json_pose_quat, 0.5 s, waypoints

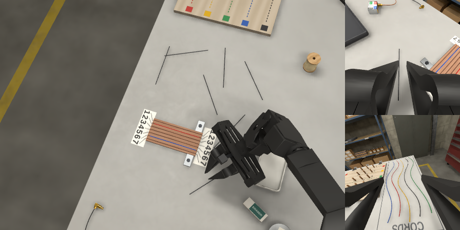R 197 -733 171, 91 -6 -41, -14 -98 -16, 66. L 386 172 51, 49 43 -75, 68 -74 2, 14. Camera 370 389 941, 14 -35 -93, -97 -24 -6
{"right": {"position": [0.197, -0.733, 0.171], "rotation": [0.029, -0.834, 0.102, -0.542], "gripper": 0.066}, "left": {"position": [0.386, 0.172, 0.051], "rotation": [0.120, -0.871, -0.343, -0.330], "gripper": 0.014}}

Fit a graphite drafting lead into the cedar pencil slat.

{"left": {"position": [0.382, 0.176, 0.039], "rotation": [0.132, -0.864, -0.361, -0.324]}}
